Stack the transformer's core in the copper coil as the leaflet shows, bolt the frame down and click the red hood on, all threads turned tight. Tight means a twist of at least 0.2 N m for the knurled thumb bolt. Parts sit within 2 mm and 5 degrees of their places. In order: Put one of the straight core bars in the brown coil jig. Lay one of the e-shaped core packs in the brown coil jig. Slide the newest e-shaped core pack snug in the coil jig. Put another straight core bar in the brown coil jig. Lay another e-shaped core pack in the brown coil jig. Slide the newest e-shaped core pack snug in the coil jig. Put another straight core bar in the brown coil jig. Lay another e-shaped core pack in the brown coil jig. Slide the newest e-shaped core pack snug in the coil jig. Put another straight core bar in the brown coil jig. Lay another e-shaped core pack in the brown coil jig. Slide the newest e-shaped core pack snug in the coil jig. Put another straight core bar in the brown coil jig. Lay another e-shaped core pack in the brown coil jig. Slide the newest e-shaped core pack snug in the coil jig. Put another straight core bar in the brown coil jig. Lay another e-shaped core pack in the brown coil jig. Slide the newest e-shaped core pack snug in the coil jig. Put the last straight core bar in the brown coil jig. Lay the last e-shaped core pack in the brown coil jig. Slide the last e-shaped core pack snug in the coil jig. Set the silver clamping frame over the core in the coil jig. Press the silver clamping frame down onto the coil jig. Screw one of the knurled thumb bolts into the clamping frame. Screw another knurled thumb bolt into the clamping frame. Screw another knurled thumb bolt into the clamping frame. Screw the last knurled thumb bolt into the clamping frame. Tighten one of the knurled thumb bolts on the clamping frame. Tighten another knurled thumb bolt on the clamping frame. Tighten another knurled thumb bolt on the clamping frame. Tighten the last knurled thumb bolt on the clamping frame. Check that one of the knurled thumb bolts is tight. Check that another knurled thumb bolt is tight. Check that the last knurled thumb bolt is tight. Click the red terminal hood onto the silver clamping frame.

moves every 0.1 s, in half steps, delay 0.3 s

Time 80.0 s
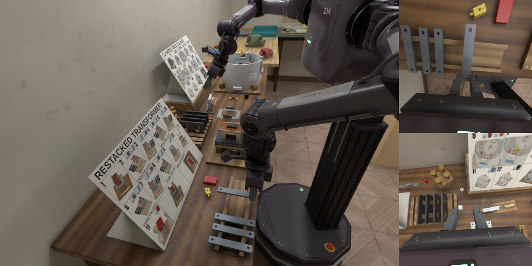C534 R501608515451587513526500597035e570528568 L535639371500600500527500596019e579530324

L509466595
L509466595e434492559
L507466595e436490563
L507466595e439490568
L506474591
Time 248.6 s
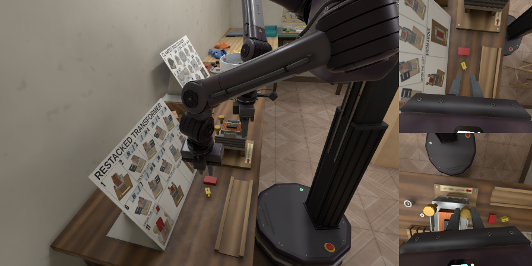C534 R536619425500600500493500400024e544498482 L499621377507596525597500475020e558516339

R502498500500586500500
R502498502500602500500
R502498502500606500500
R502498502500606500500
R502498502498606500500
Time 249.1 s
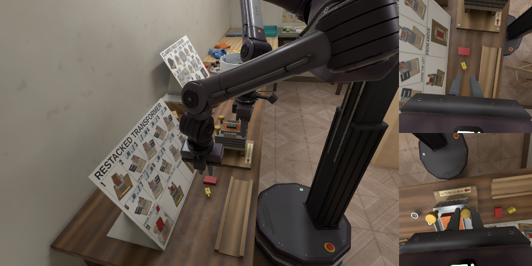C534 R536619425500600500460500408024e542502484 L499621377507596525597500475020e558516339

R504498503498606500500
R504498503500606500500
R504498503500606500500
R504498503500606500500
R506498503500606500500
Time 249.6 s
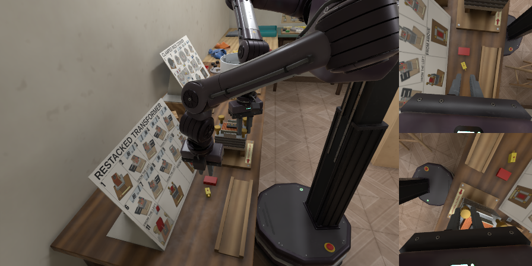C534 R535619425500600500401500486024e537512490 L499621377507596525597500475020e558516339

R506498503500606500500e497526506
R506498503500606500500e500506498
R506498503500606500500e501502496
R506498503500606500500e501500496
R506498501500606500500e501498494
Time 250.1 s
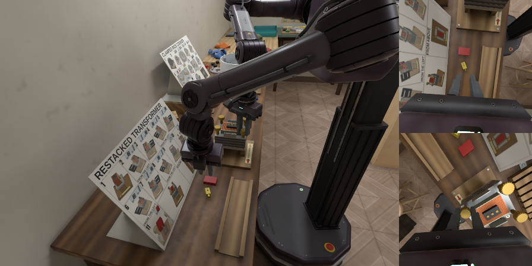C534 R535619425500600500436500577024e536520493 L499621377507596525597500475020e559516339

R506498501500606500500e501500496
R506498501500606500500e501502496
R506498501500606500500e501502496
R506498501500606500500e501496494
R506498499500606500500
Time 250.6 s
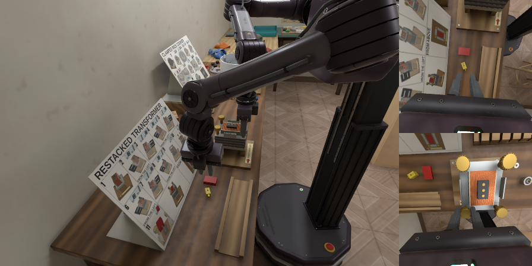C534 R535619426500600500532500595024e536520493 L499621378507597525597500475020e559516339

R506498499500606500500e501500494
R504498499498606500500e500496498
R504498499500604500500e501496496
R504498499500606500500e501502496
R504498499498606500500e500502498
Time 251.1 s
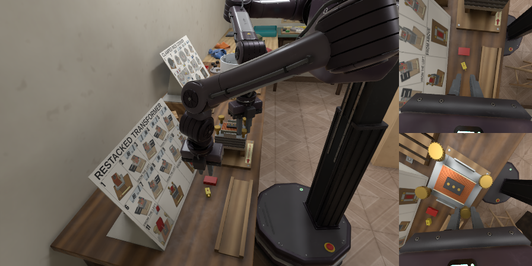C534 R535619426500600501597500523024e536521493 L499621378507597525597500474020e559516339

R502498498498606502500
R502498498500598502500
R502498500500562500500
R502498500498522500500
hold
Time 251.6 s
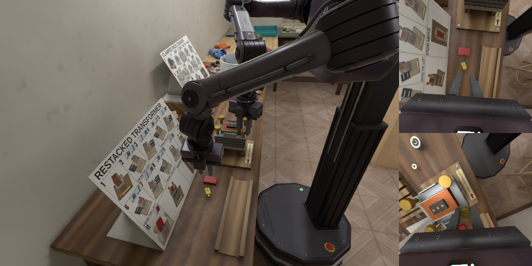C534 R535619426500600500572500430024e536521493 L499621377507596525597500475020e559516339

hold
R502498500500500500510
hold
hold
hold
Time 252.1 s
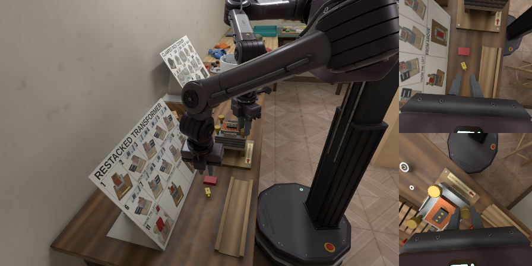C534 R536619426500600501550500413024e535524494 L500621377507597525597500475020e559516339

hold
hold
R502498502498492500500
R502498502498454500500e501482496
R501500504500416500500
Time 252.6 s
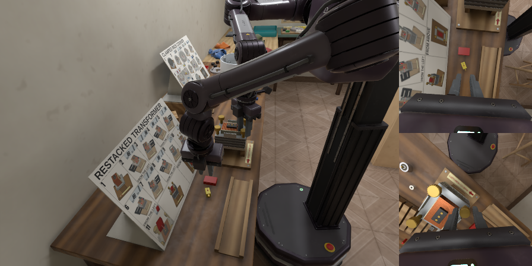C534 R536619425500600501550500413034e535524494 L499621377507596525597500475020e558516339

R502500502500398502500
R504498501500394500500e507466483
R502496502500394500500
R502498502500394500500
R504498503500392500500e507468485
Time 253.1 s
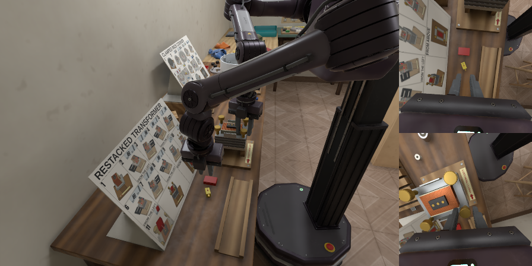C534 R535619425500600500592500460034e536520493 L499621377507597525597500475020e558516340

R504500503500394500500
R502498502500394500500e512464480
R502498502498394500500
R502498502498394500500
R502500502500394500500e508484487
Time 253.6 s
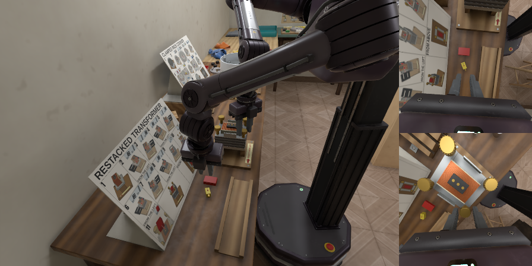C534 R536619425500600501582499557034e538510489 L499621377507596525597500475020e558516339

R502498502500394502500e501502496
R502498502500394500500e500502498
R502498502500394500500e501500496
R502498502500394500500e498504500
R504500501498394500500e500502498
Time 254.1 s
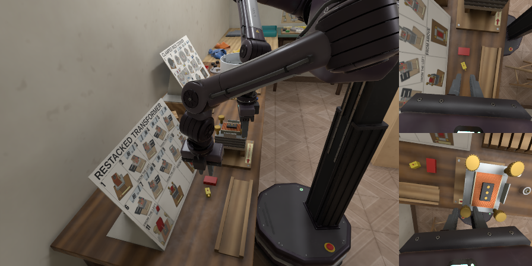C534 R536619425500600500495500600034e540504486 L499621377507596525597500475020e558516339

R502500500498394500500e500502498
R502498502500394500500e498506500
R502498502500394500500e498506502
R504498503500394500500e501500496
R502498502500394500500e501500496
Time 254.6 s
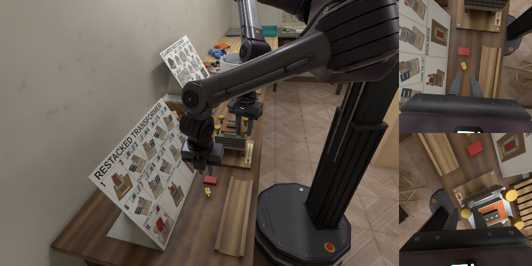C534 R535619425500600500412500548034e541504485 L499621377507596525597500475020e558516339

R502500502500394500500e498504500
R504500503500394500500e498506502
R502498502498394500500e500502500
R502498502500394500500
R502498502500394500500
